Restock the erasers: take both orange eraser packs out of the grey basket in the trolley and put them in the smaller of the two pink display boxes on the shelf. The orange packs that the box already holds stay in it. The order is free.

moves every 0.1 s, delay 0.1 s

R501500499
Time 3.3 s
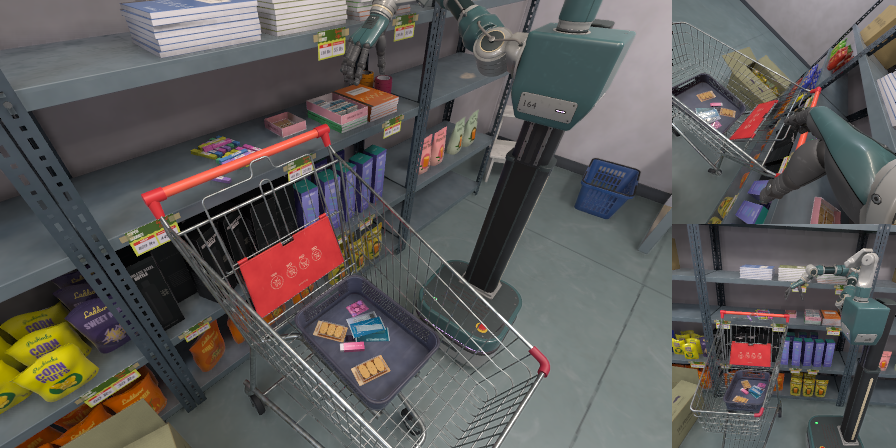C540 R521570485501600499431500427096t515488623i521606624m504606625r487607622l472604602e581521573

hold
Ri501500500r500489501l500498501
Ri502500500m501500500r500458494l502476507
Ri502500500m502500500r502437467l506446496
Rm502500500r503451448l507440468
Rl505463455
Rl501490465
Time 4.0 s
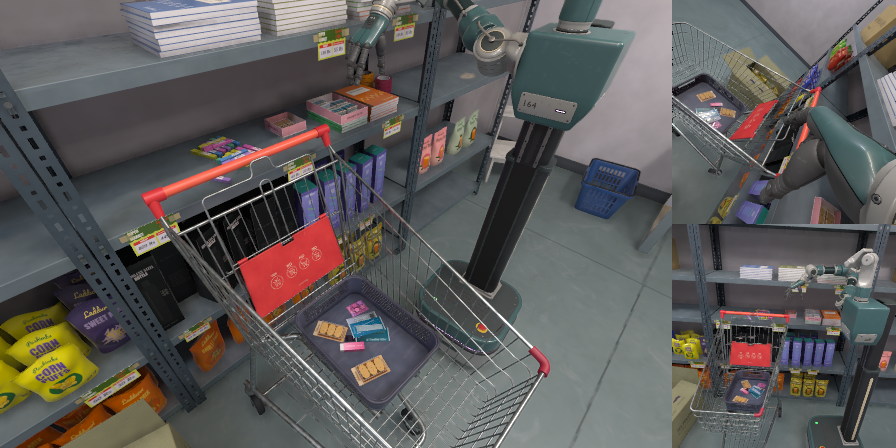C540 R521570485501600499431500427096t515488623i523605624m506606625r490540580l478541586e581521573

Rl500500486
Rr500500495l500501494
R501501500
R501505500e500507501
R502510499e500513501
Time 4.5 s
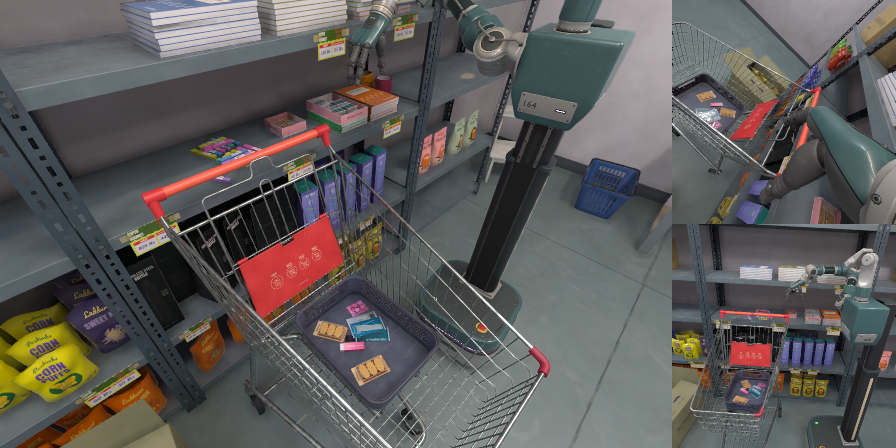C540 R520571485501600500431500427096t515488623i523606624m506606625r490540567l479539560e581522573

R502516499e500519500
R501521499e500522501
R501526499e499523501
R501524499e499522501
R501521499e500521501
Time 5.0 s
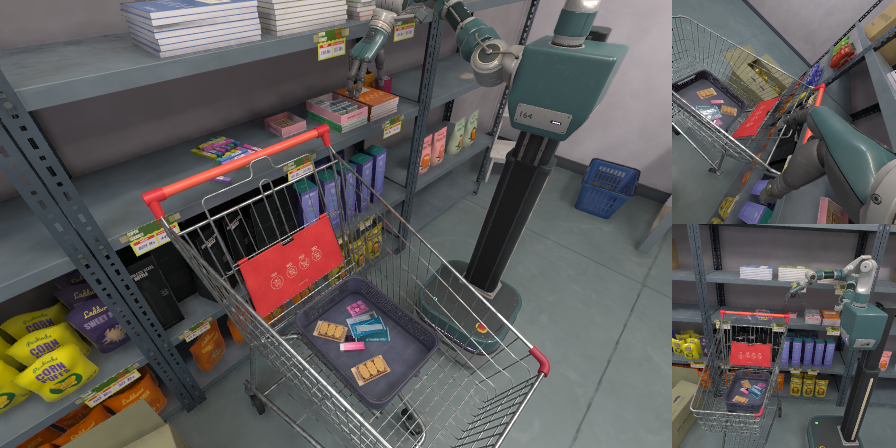C540 R521581485501600499431500427096t515488623i523606624m506606625r490540566l479539560e581532573

R501520499e500521500
R502521499e500522501
R502520500e500522501
R501518500e500521501
R501518499e500521500
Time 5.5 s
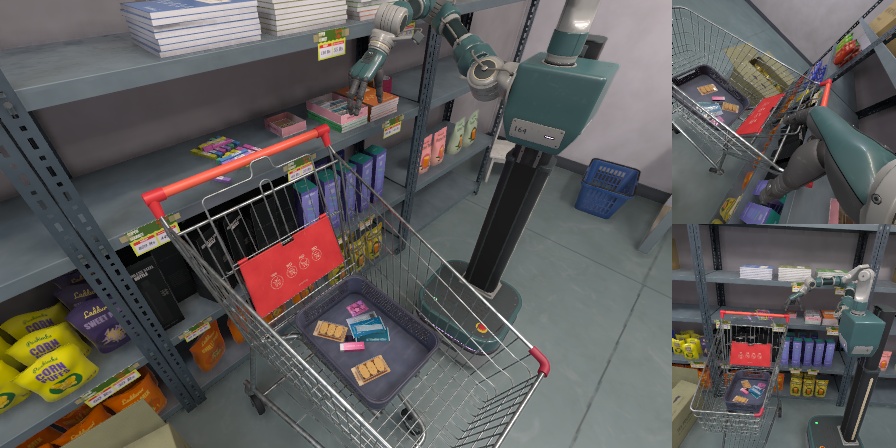C540 R521592485501600499431500427096t515488623i523606624m506606625r490540566l479539560e581543573

R501520499e500522500
R501521499e500523501
R501521499e500523501
R501521499e500524501
R501522499e500524501
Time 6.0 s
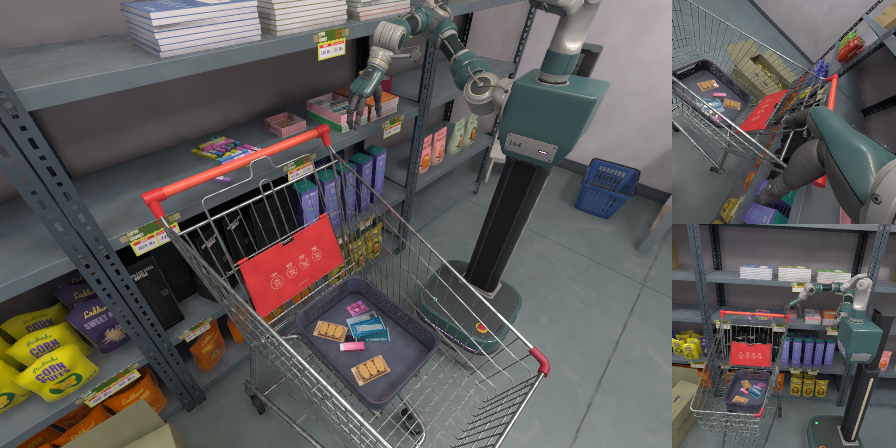C540 R521603485501600499431500427096t515488623i523606624m506606625r490540566l479539560e581554573

R501521500e500524501
R501522500e500523501
R501521499e500523501
R501520499e500523501
R501517499e500523501
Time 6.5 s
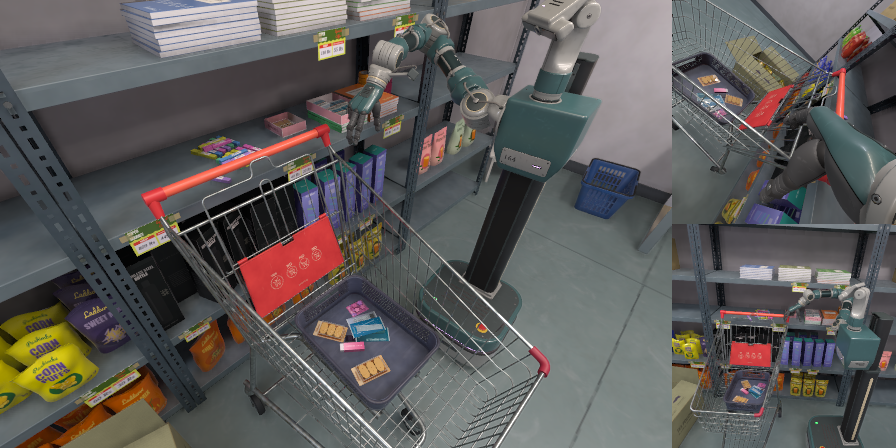C540 R521615485501600499431500427096t515488623i523606624m506606625r490540566l479539560e581566573

R501512499e500519501
R501506499e500512501
hold
hold
hold
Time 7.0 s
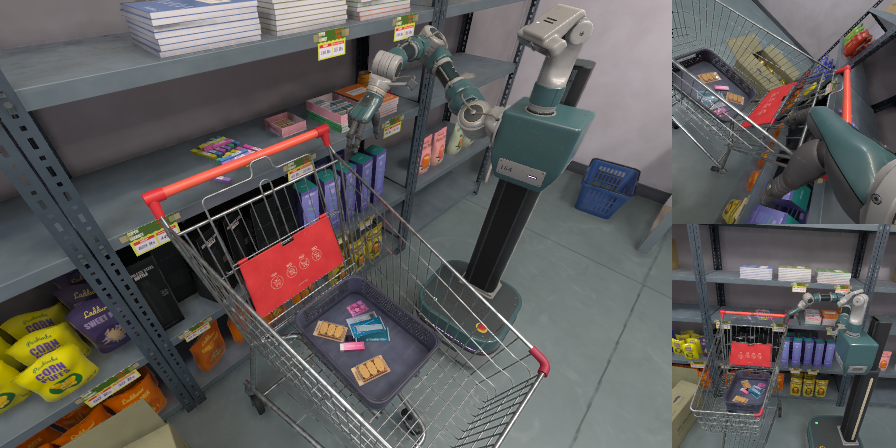C540 R521619485501600499431500427096t515488623i523606624m506606625r490540566l479539560e581571573

R501501500
hold
hold
R502501499499500499500
R502504497499501498500e493512504
R503508496498502496500e487521505
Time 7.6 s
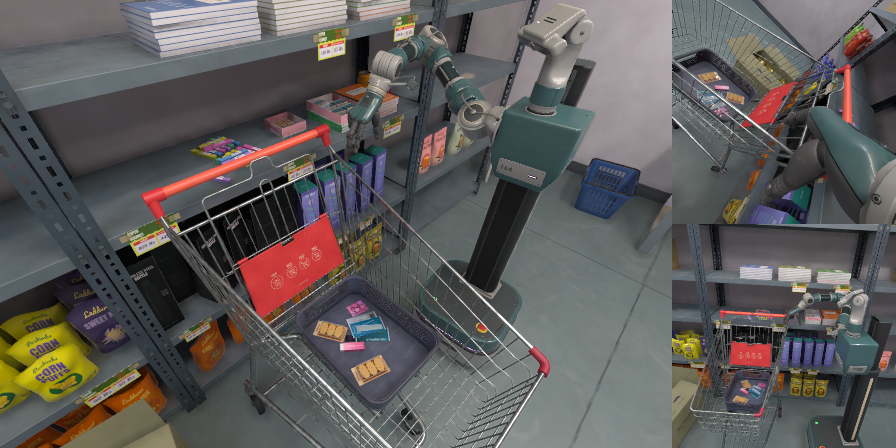C540 R521619485502600499431500427096t515488623i523606624m506606625r490540566l479539560e580572574

R504511493497502494500e482528505
R506512490496502492500e478534504
R507512485496502492500e473539500
R508513480497501492500e469541495
R510512475498501492500e465542489
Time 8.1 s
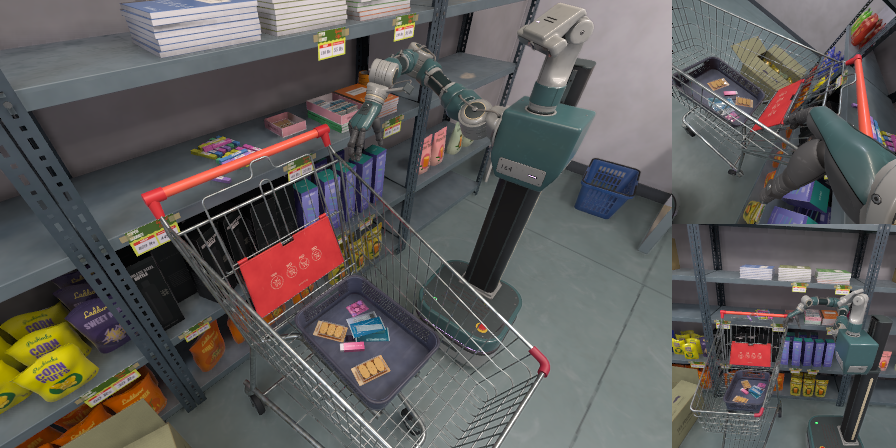C540 R524625480513599492429504430096t515488623i523606624m506606625r490540566l479539560e568590575

R511509471499500493500e463540483
R512505467500500494500e461535475
R514502465501500496500e461528468
R514497464502500499500
R515494465502500501500e467516461
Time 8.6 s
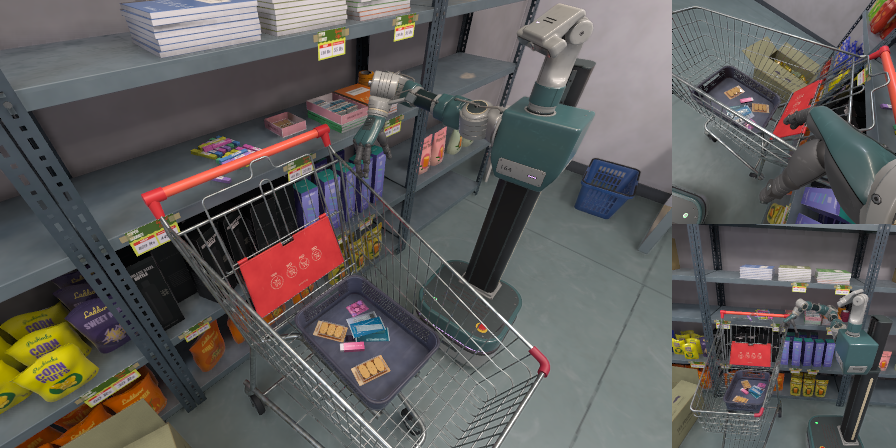C540 R530628463524597492430511430096t515488623i523606624m506606625r490540566l479539560e547607560

R515491467502500502500
R515489470502500504500
R513487474502501505500
R512488479502501505500
R510490484502501504500
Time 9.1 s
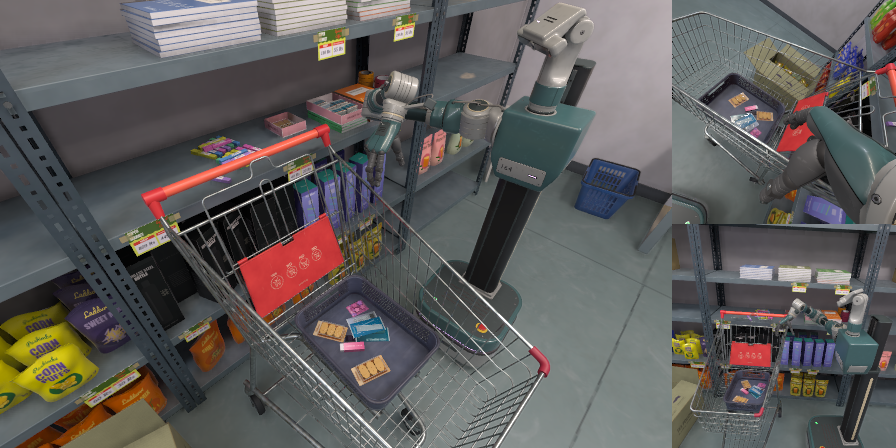C540 R536623447518598495428510431096t515488623i523606624m506606625r490540566l479539560e533613538

R507493490501501503500
R504496495
R503498499500500501500
R502499500
hold
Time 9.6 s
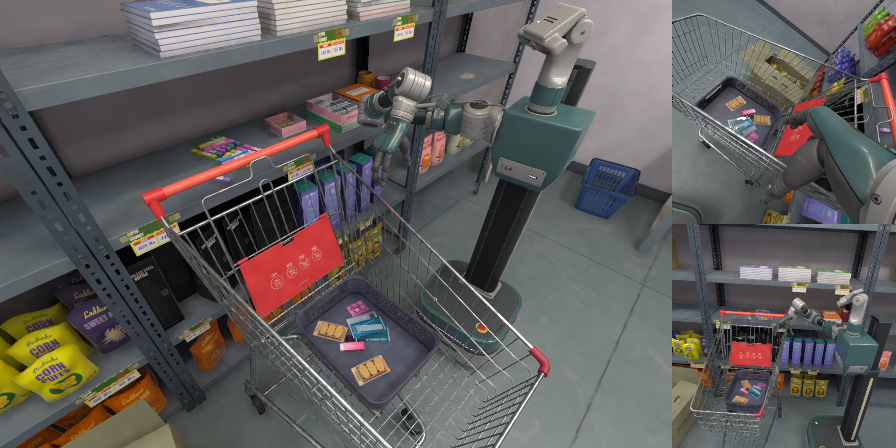C540 R538620444514599496427508432096t515488623i523606624m506606625r490540566l479539560e531613532

hold
hold
hold
R503499500
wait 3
R503505496502501502500t500504501i500493501m500496500
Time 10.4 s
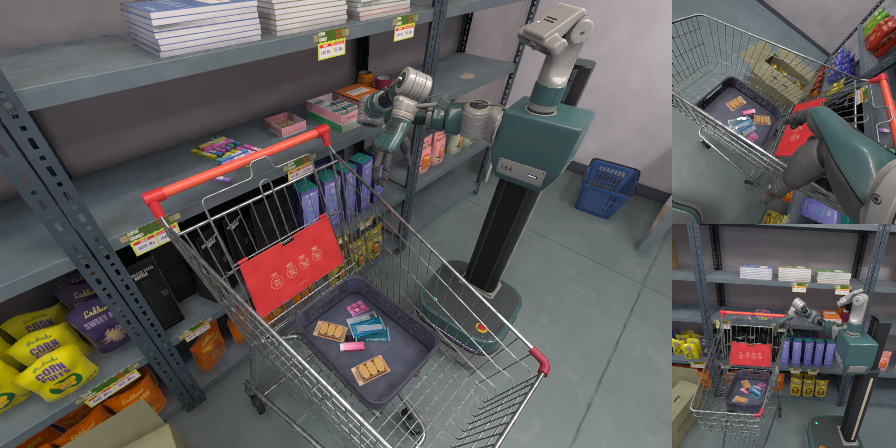C540 R538620444514599496427508432096t515488623i523606624m506606625r490540566l479539560e531613532

R504511492505502503500t500509501i500488501m500491500
R505518488508503505500t500511501i501486501m500488500
R505524485511504507500t500513500i501488500m500488500e493500472
R507530482513504508500t500512500i500489500m500488500e493495469
R508534481514505508500t500512500i500489500m500488500e494492466
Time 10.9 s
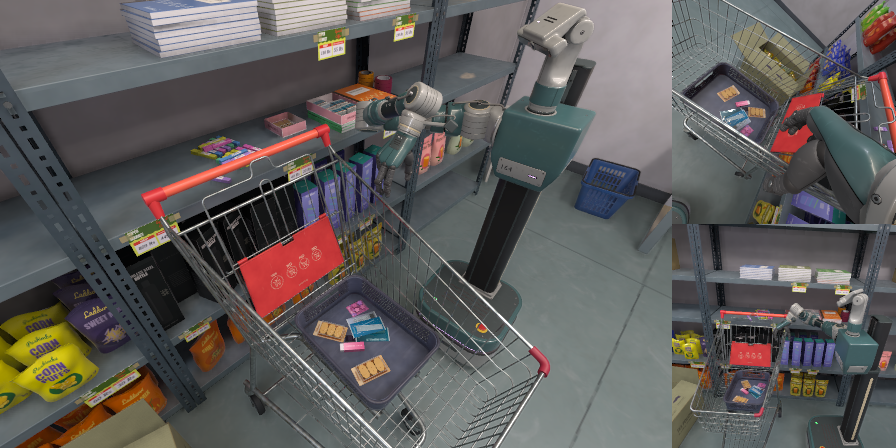C540 R540631438505599511423511437069t515504624i524586626m506590625r490540566l479539560e527613519

R507535483513505507500t500513500i500489500m500488500e496491468
R505533486511504507500t500512500i500495500m500488500e497490473
R504528492509503505500i500495500m500495500
R504523496506502503500t500502500i500496500m500495500
R503518499503501502500t500498500i500499500m500499500
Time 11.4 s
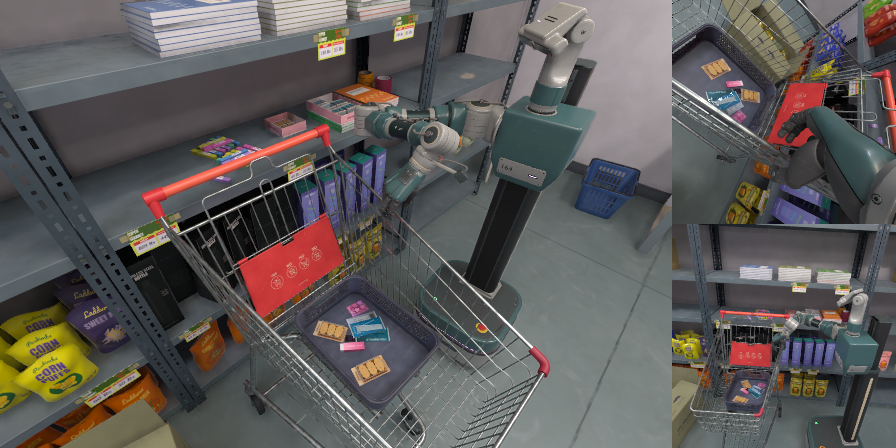C540 R541647432496595530418514445041t515519624i524574626m506576625r490540566l479539560e526611505

R501511500501500501500t500504499i500497499m500496499r500500499l500500499
R501505501t500501500i500499500m500499500r500501500l501500500
Rt500503500i500498500m500498500e500480504
Rt500507499i499496499m500496499r500500498l500500498e500479503
Rt500501500i500501500m501500500r500499500l499500500e499479503
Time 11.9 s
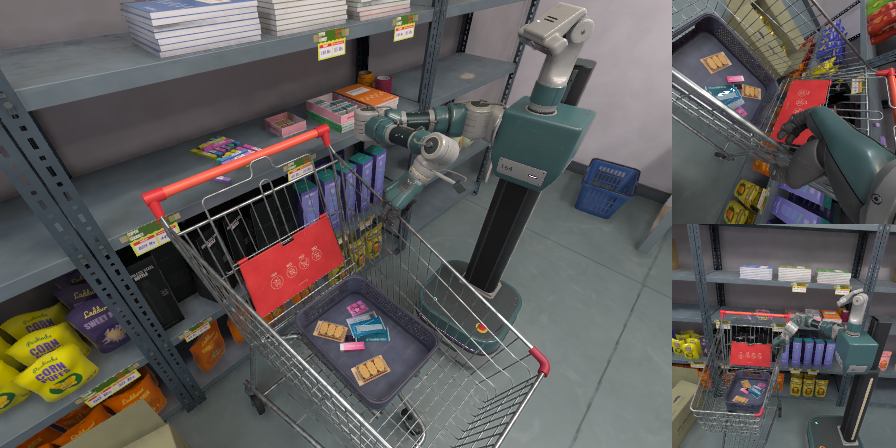C540 R541650433496595531417514445034t515522624i524571625m506572625r490541566l479539559e526612505

Rt500498500m500502500l500500501e499479503
Rr500500501e500479503
Rt500502500i500497500m500498500
Rt500504500i500495500m500496500
Ri500495500m500496500
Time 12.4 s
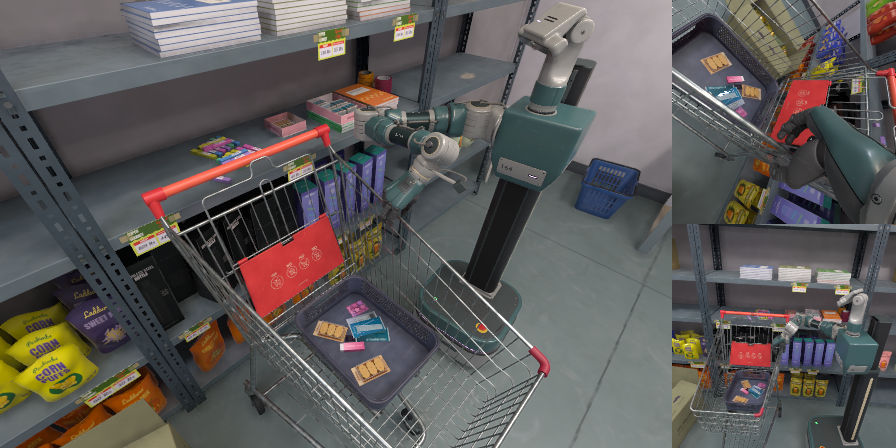C540 R541650433496595531418514445032t515523624i524570625m506571625r490540566l479539560e526612505

Rt500503500i500495500m500496500
Rt500503500i500495500m500496500
Ri500495500m500496500
Rt500503500i500495500m500496500
Rt500503500i500495500m500496500
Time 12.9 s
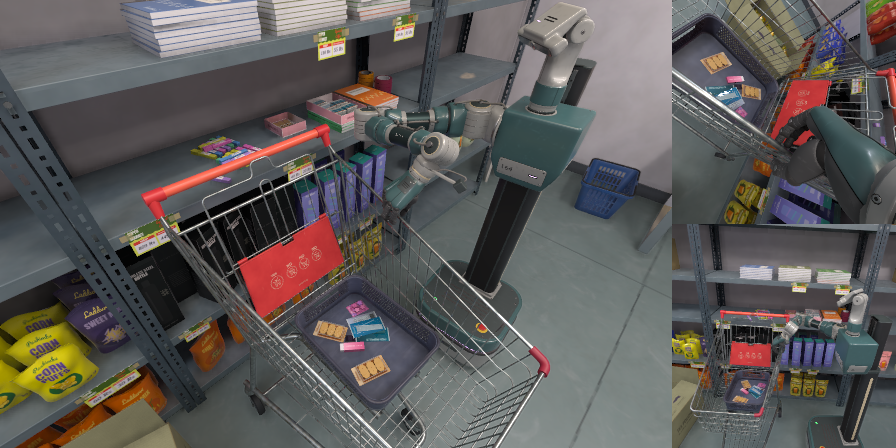C540 R541650433496595531417514445022t515527624i524563625m506565625r490540566l479539560e526612505

Rt500503500i500495500m500496500
Rt500503500i500495500m500496500
Rt499504500i500495500m500496500
Ri500494500m500496500
Rt500504500i500494500m500496500
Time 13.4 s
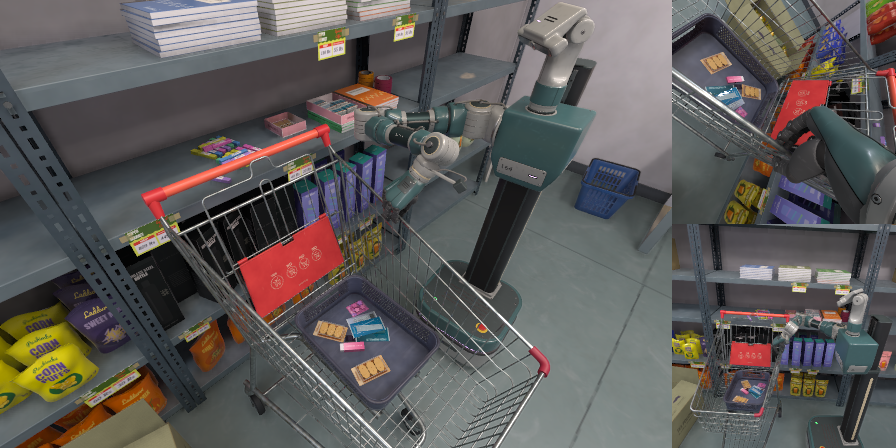C540 R541650433496595531417514445009t515532624i524555626m506558625r490540566l479539560e526612505

Rt500504500m500496500
Rt500504500i500498499m500496500
Rt500504500m500495500
R503500501t500504500i499499499m500496500
R506499503502500499500t500504501m500500499
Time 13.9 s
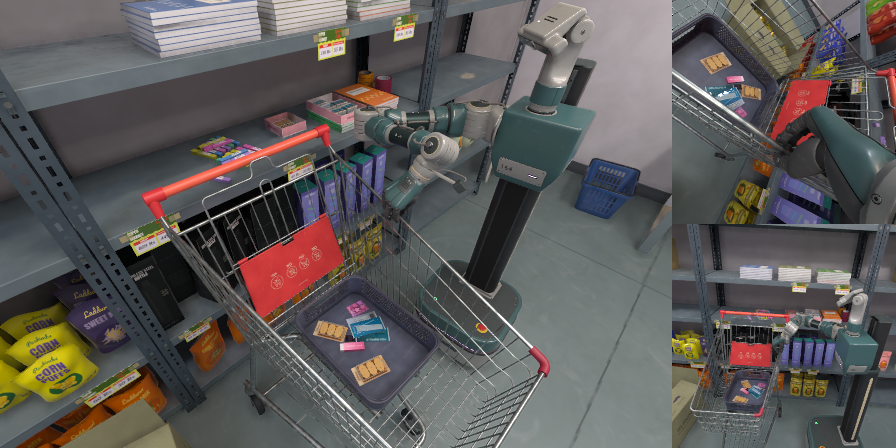C540 R541650432496595531417514445001t515538624i524553626m506554626r490540566l479539560e526612505

R509500506503500498500t500504500m500500499e500493500
R514500510505501497500t501505498i499495498m499493497l500500499e499489500
R520500514506501496500t502515493i497488496m499485494r500500498l500500498
R527501520508501495500t503524487i495480492m498476489r500500497l501500497
R533502523509500494500t503522488i495478491m498474488r500500497
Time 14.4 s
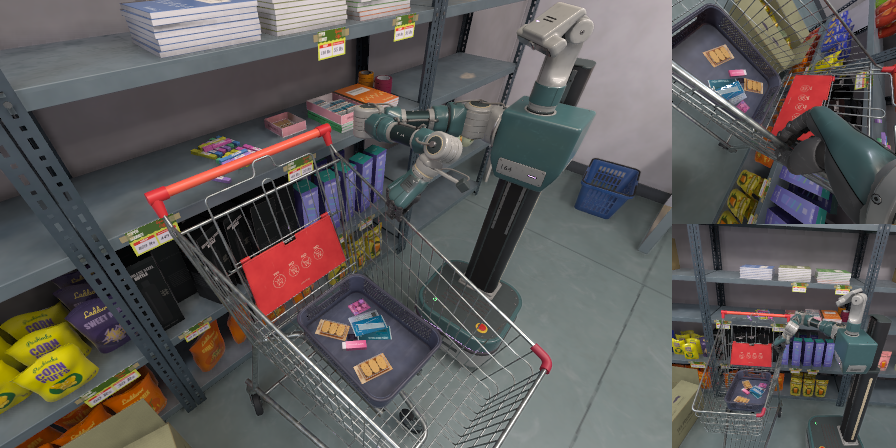C540 R547649437501593538417522448000t516546622i525558627m507563628r490540564l479539558e526609504

R535502525510500492500r500500497l501500497
R534501525510501491500t504524487i494484493m499476488r500500497
R530500522509502492500i492489495m500479489r500500497l500500498e505446504
R526500519508502492500t504528486i494491496m500481490r500500497l500500498e506441507
R521499517506503492500e507457508
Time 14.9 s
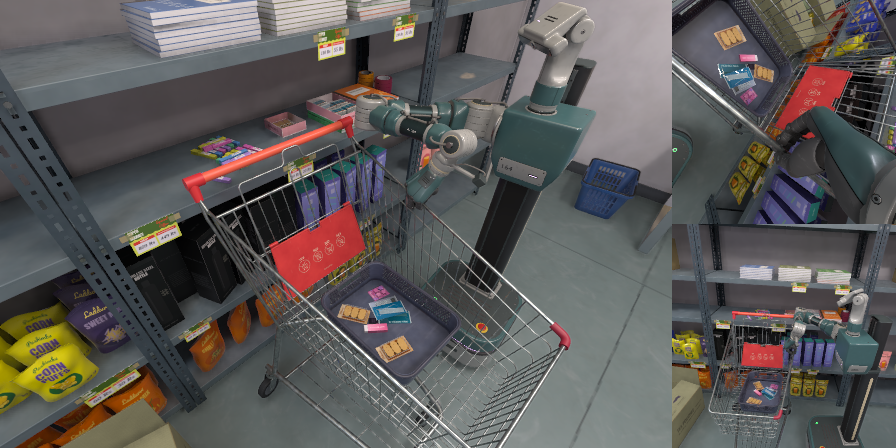C540 R563650449511585551421539453000t515539624i524550625m507558627r491540560l479539554e527595503

R520500515506502492500t504530485r500501497l500501498e504480504
R517499512504502494500e503487503
R515499511504502495500e503487503
R512499508503502496500i497492497r499501499l500501499e502491503
R510500507503502496500
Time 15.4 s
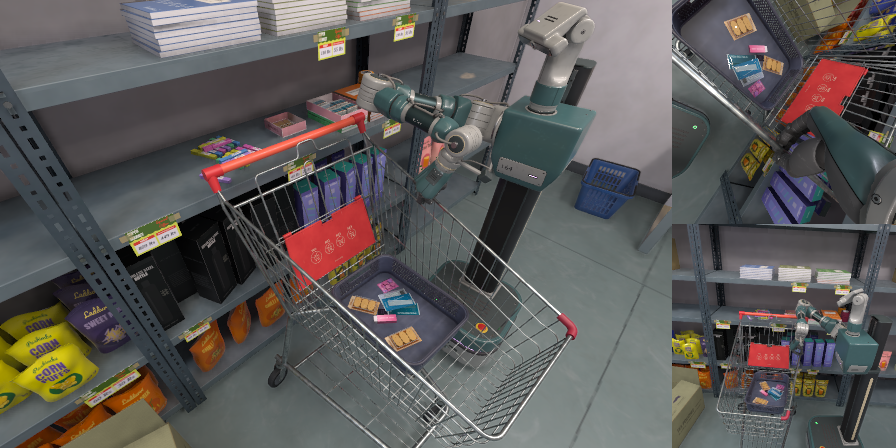C540 R571650456519580557424549458001t516538624i524550625m507559627r490541557l479541552e529586504

R507499504
R505500503502501497500r500502499l500501499
R503499501501501498500
hold
hold
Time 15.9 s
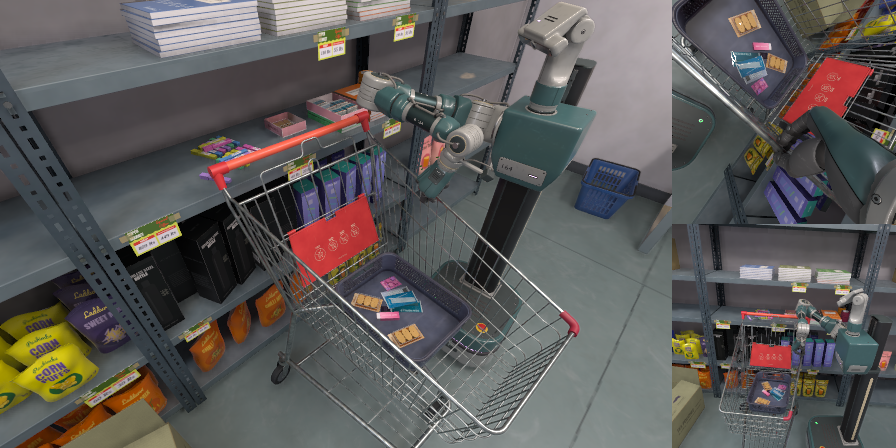C540 R573650457521579558425551458002t516538624i523551625m507559627r490543556l478542551e529586504

Rt501517493i499496498m499490496
Rt500499500i500499500m500499500
Ri500501500m500501500
Rt500499500i500501500m500502500
Rt500499500i500502500m500503500
R501500500t500498500i500502500m500503500
Rt500492500i500509499m500506499r500498504l500498503
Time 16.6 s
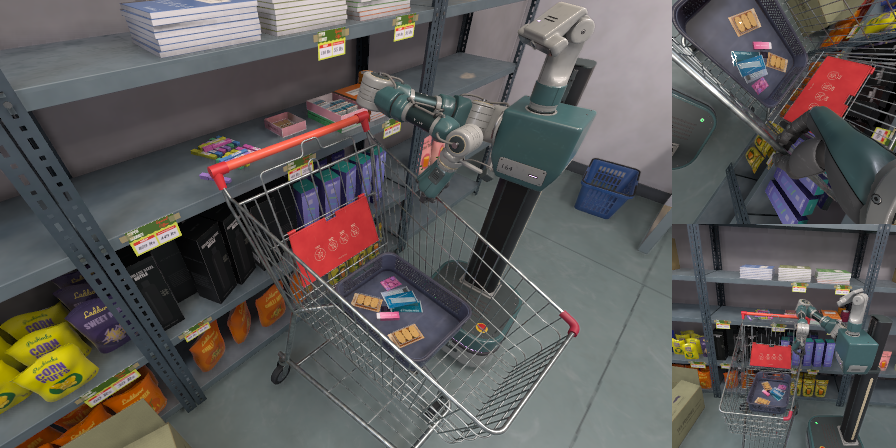C540 R573650457523578558425552459007t516536624i524554626m507562627r490543556l478542551e529586504

Rt500487500i499512499m500510499r500499504l500499503
Rt499484500i500516500m499513499r500497504l501498506
Rt499483500i500520501m499515499r500499505l500500503
Rt500484500i501520501m500514499l500500503
Rt500490500r500501503l500500502
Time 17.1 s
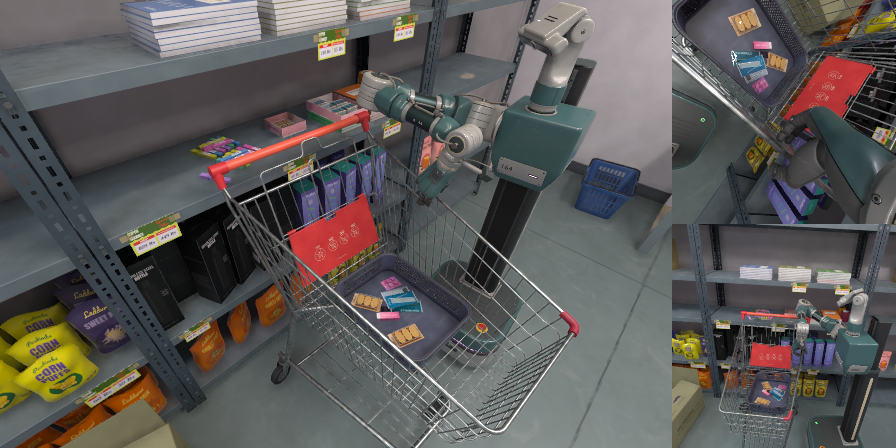C540 R573650457523578558425552459047t515516625i523576626m506579626r490540562l478540556e529587504

Rm500504500r500500502
Rr500500502
Rl500500501
hold
hold
Rl501499501
hold
R501499500
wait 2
R500496497
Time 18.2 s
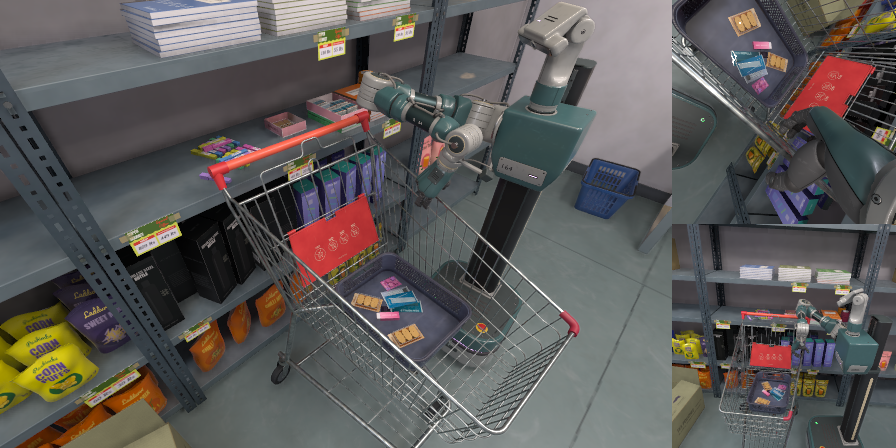C540 R573650457523578558425552459062t515508625i524585626m506585625r490540566l479539560e529587504

R499489492
R495484484498500500500
R491482475495499500500
R488488468490498500500
R486499466485497500500
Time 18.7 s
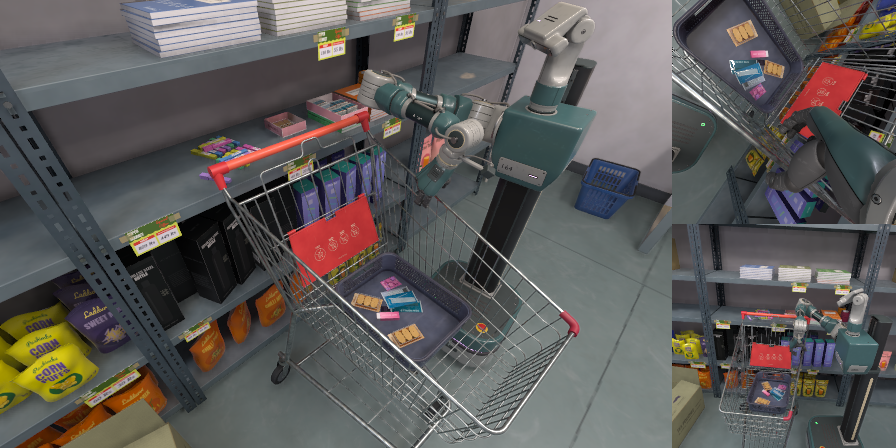C540 R569644449522581554425550456062t515508625i524585626m506585625r490540566l479539560e530584502

R485508467481496499500
R485512468480495498500e496515516
R486512468480494498500e497515515
R486512468481494497500e497517514
R486512470482494496500
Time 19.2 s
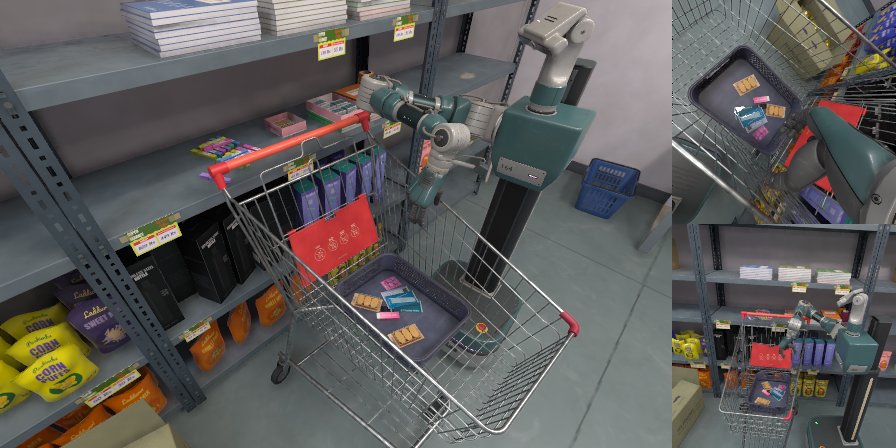C540 R561648431521594528432535436062t515508625i524585626m506585625r490540566l479539560e528591508

R487511473483494495500
R490509478486495495500
R492507483489496496500
R496504490493498498500
R499501496
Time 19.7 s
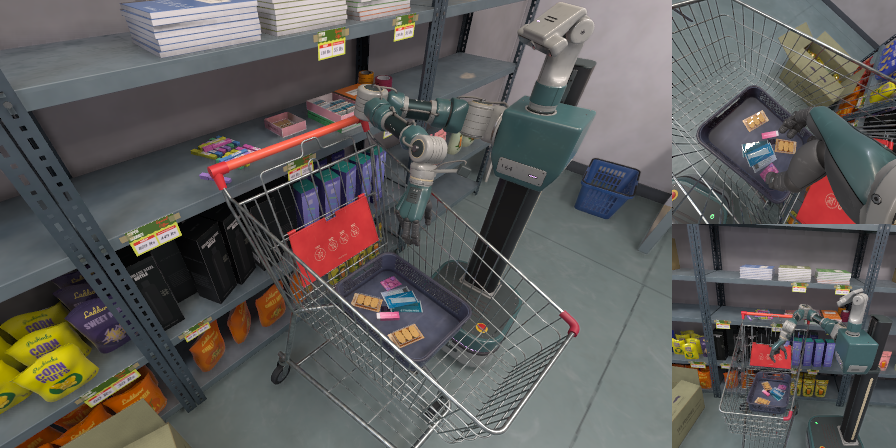C540 R555653418527596508441523423062t515508625i524585626m506585625r490540566l479539560e527599513

R502500499499500500500
hold
hold
R500501499
R498507493499498501500
R494517482497495502500e499504489
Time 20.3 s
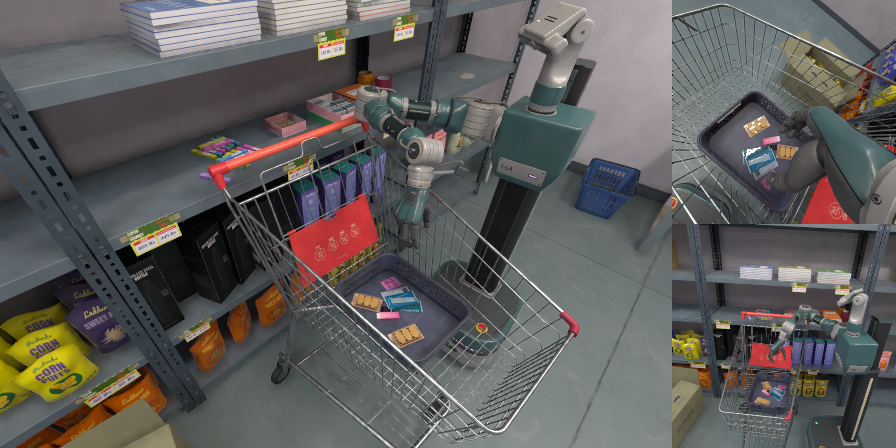C540 R555654417528596506441522422062t515508625i524585626m506585625r490540566l479539560e527600512

R489531470495492505500e498507481
R486545462494489508500e498513472
R486558459493484510500e499518467
R488568460492479513500e501521464
R492574465492475515500
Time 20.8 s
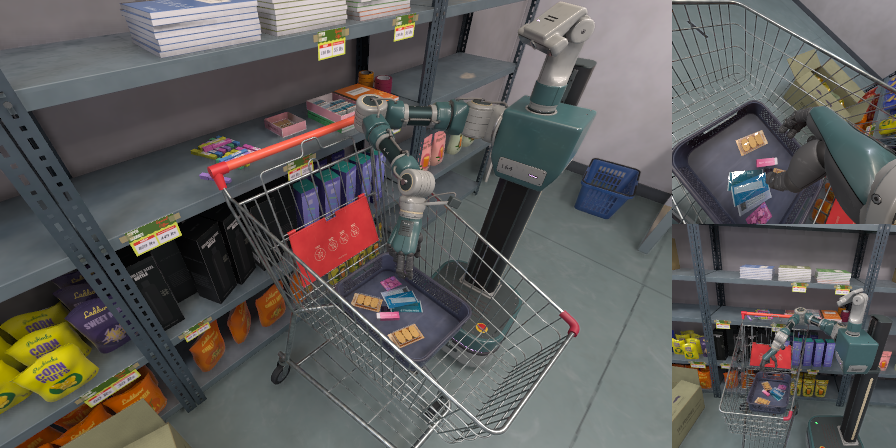C540 R547676399515599502457508410062t515508625i524585626m506585625r490540566l479539560e526606497

R499576472493472516500e506529463
R505574481495470515500e508525465
R511565489496470514500e509523470
R513554496497474511500e509524477
R512539499498480508500e507518485
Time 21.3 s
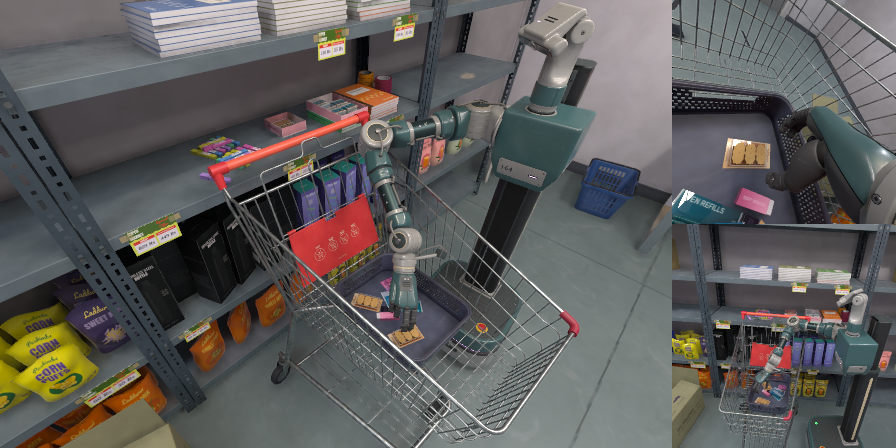C540 R548712388491599494507495400062t515508625i524585626m506585625r490540566l479539560e530619480

R508523500498488505500e505512490
R504509501499495502500e502505496
hold
R501499500
hold
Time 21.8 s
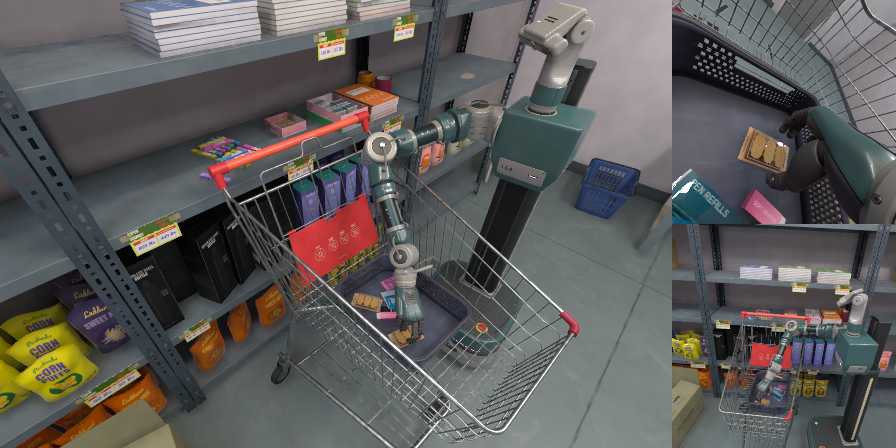C540 R550721388487599491522494403062t515508625i524585626m506585625r490540566l479539560e531622477

hold
R501502500
R502504499
R502505499500499500500
R502505499
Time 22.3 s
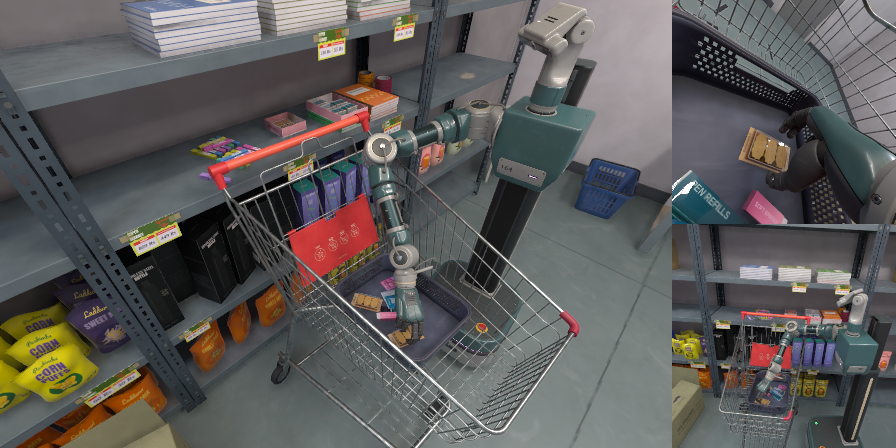C540 R550722387487599491523494403062t515508625i524585626m506585625r490540566l479539560e531623477

R501506500
R501506500
R501505500
R501505500
R501505500
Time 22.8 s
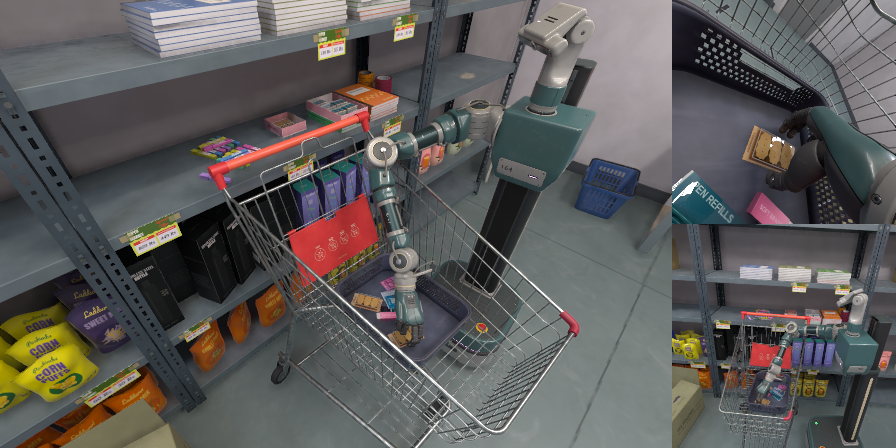C540 R550725387487599491523494403062t515508625i524585626m506585625r490540566l479539560e532626476

R501506500
R501506500
R501506500
R501499500
R501499501
